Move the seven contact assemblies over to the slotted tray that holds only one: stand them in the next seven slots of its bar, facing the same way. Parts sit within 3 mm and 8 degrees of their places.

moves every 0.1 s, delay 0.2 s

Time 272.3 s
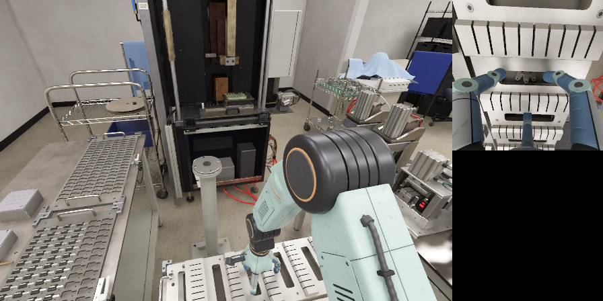C532 R526678343500600500527500596088t500453646i532519647m438535647e537539305

Rt500500499i498499500m503498501
Rt500498500i498499500m505497501
Rt500503500i500501500m509495500
Rt500503500i499499499m501500500
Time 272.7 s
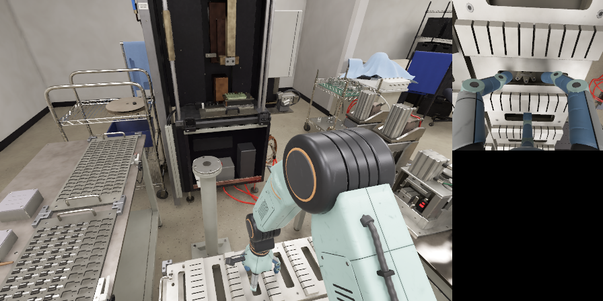C532 R526678343500600500527500596080t500461646i529517647m439535647e537539305

Ri499499500
Ri499499500
Rt500501500i499499500m502499500
hold
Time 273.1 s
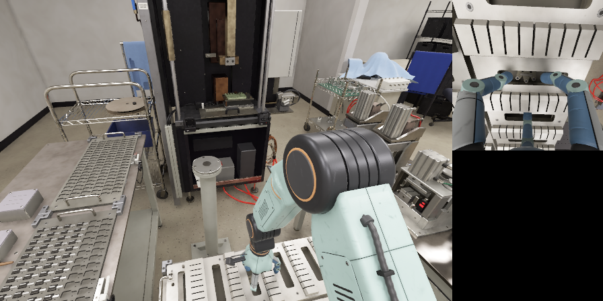C532 R526678343500600500527500596078t500463646i528516646m439535647e537539305

hold
Ri499500500m502499501
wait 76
R501502500501501499500
R503503499502501497500
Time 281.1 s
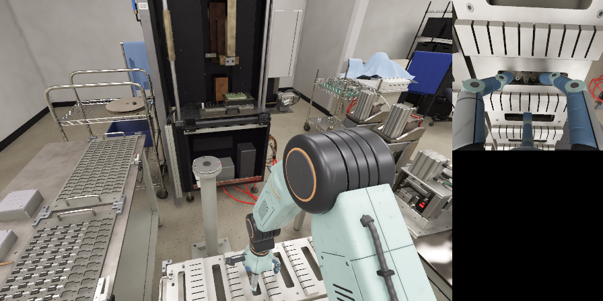C532 R526678343500600500527500596076t500464646i527516646m439535647e537539305

R503504499502501495500
R502504500501500493500i501500500
R501505500501500492500
R500505500502500493500
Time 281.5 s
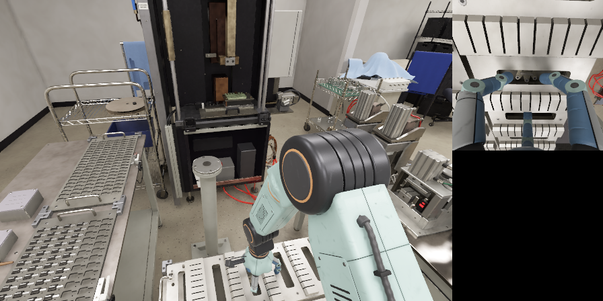C532 R527679343507600502528496596075t500464646i527516646m441534647e534540305

R500503500501500496500
R500501500
hold
hold
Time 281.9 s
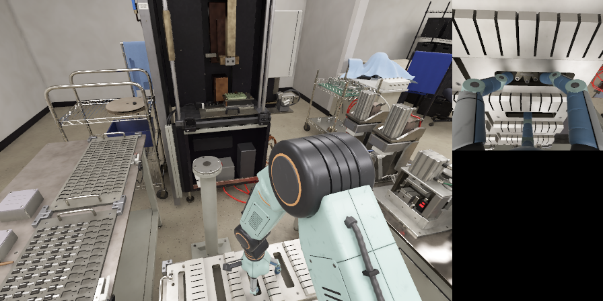C532 R527681343514599504528492596075t500464646i528516646m441534647e532541306

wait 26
R501501500501502498500t500501500m501499500
R501502500502503496500i499500500
R500503500502502496500
R501502500502500497500t500501500m501499500
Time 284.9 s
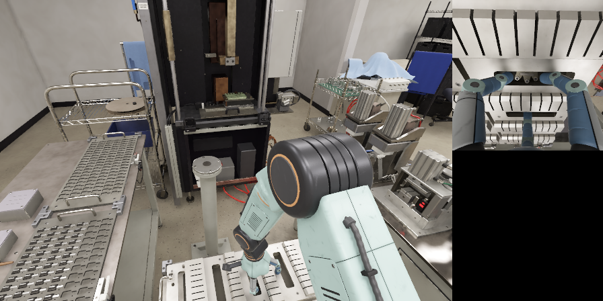C532 R528681343517598505530490595074t500465646i528516646m442534647e531542306

R501501500501500498500i502501500m507496499
R500501500m509495499
R500501500500500499500m509495499
Rt500499500i499500500m501500500
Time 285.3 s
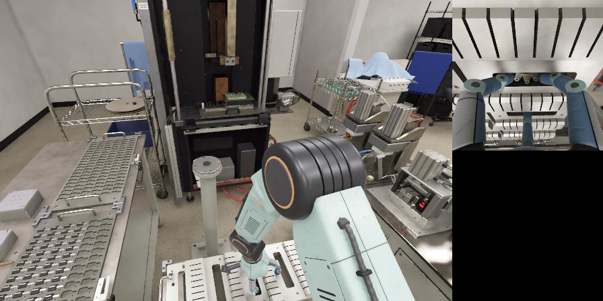C532 R528681344520598506530488595070t500465646i529517646m447531646e530542306

Rt500501501i497498500m502499501
hold
hold
Rt500501500m503498500
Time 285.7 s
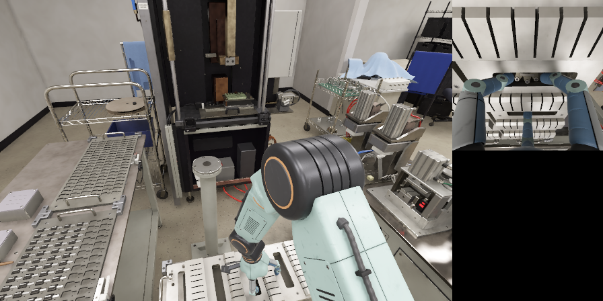C532 R528681343520598506530488595068t500466646i527516646m447531647e530542306

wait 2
R499501501500500499500t500504499i495497498m507496500
R499501501499500498500t500506498i492495497m511493500
Rt500506498i492495497
Rt500507498m512493500
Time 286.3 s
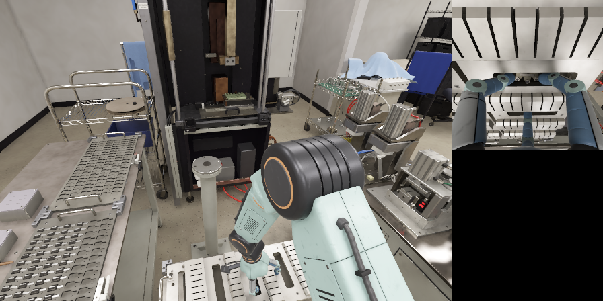C532 R528682343521598506530488595065t500468646i525514646m447531647e529543306

hold
Rt500506499m512494500
Ri495498499
hold
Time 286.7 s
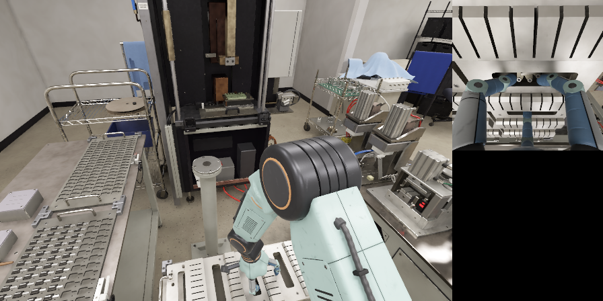C532 R528682344522597505530488595057t500474645i521510644m448529646e529543306

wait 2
Rt500499500i499501500m509495500
Rt500497501i500502501m507497501
R499499500i502503501m506497501
R499498500t500497501i502503501m505498500
R499495500t500497501i502503501m504498500
R500491500i502502501
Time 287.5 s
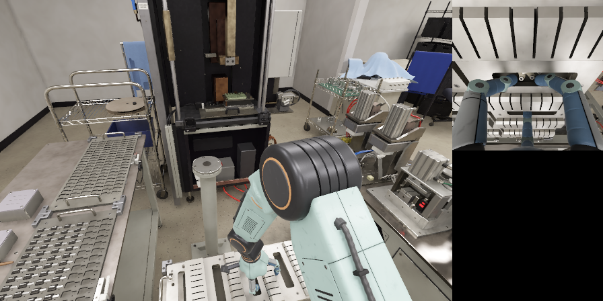C532 R528681344522597505530488595060t500471646i522511645m447530647e529543306

R500488500i502502500m503499500
R500492499t500499500
R500497500t500501500i499500500m503499500
Rm502499500
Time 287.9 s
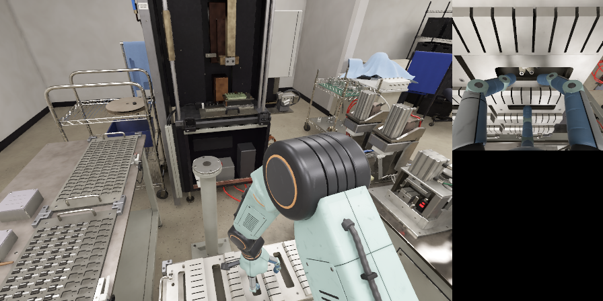C532 R528678343522597505530488595062t500469646i524514646m450529647e530540304

Rt500506500i496498501m506497500
Rt500511500i491495501m510494500
Rt500511501i491495501m510494500
Rt500511500i490494500m510494500
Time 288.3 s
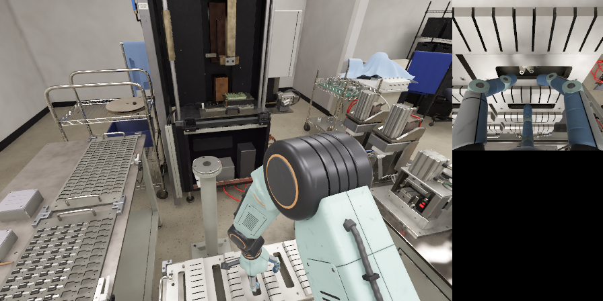C532 R528677344522597505530488595052t500474646i521512647m455526647e530540304

Rt500505500i495497500m500500499
Rt500506500i496498500m499500500
Rt500500499i499499499m502499500
hold
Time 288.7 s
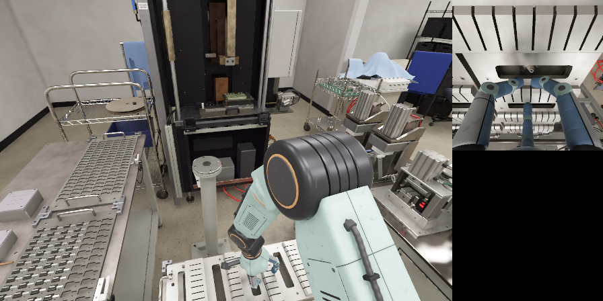C532 R528677344522597505530488595037t500485647i512507647m456525647e530540304

R500500500t500497500i502501500m502499500
R500498500t500482504i516509504m496502501
R500496500t500460504i537522504m488507501
R500497501500500501500t500455501i545526500m483510499
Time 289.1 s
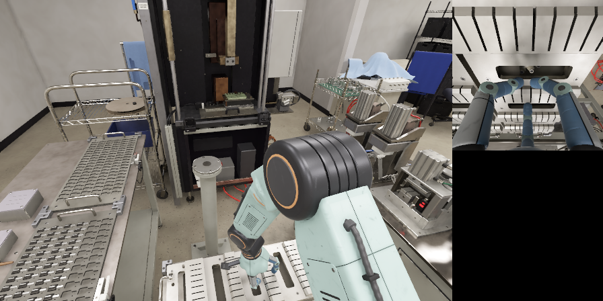C532 R528677344522597505530488595042t500481647i515508647m456526647e530540304

R501499502501500501500t500463498i536521497m486508499
R501500503501500502500t500478497
R501500502501499502500t500482496
R502499502501499502500t500482496
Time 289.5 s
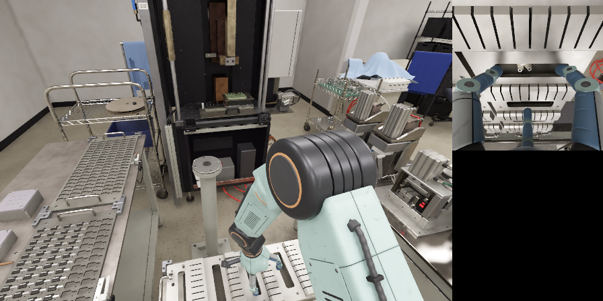C532 R528676345520598507530488595115t500441649i559534647m440535647e531539303

R502499502502499503500t500483495
R502499504502499503500t500487496
R503499507502499503500t500501500
R503499507502499504500t500505502
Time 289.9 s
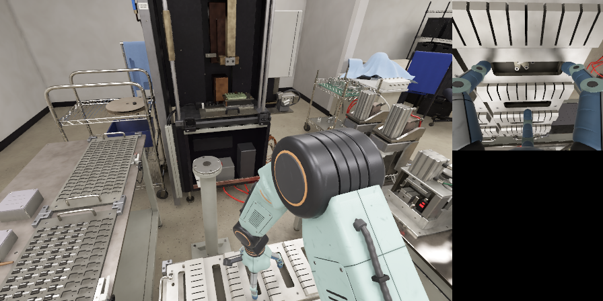C532 R529676347516598509529486595128t500423644i560535647m439535647e533538303

R502499506503499504500t500507503
R502498506503499504500
R502498505502499503500
R502499506502499503500
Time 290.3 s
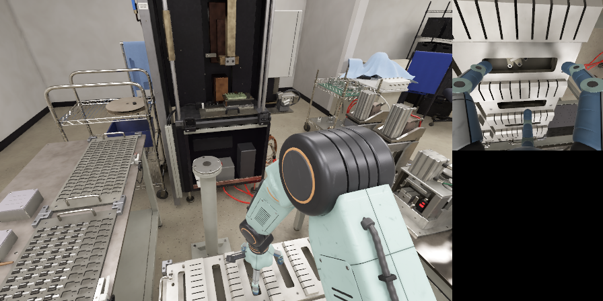C532 R530675350511599513528485595125t500429647i560535647m439535647e535537303

R502499505502499503500
R502499504502499503500
R501499503
R501500503501500502500
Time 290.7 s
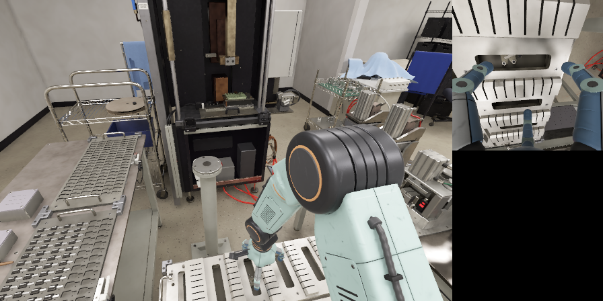C532 R531675352506599516527483595124t500430647i560535647m439535647e537537303

R501500502
R501500501
R500501501
R500504500
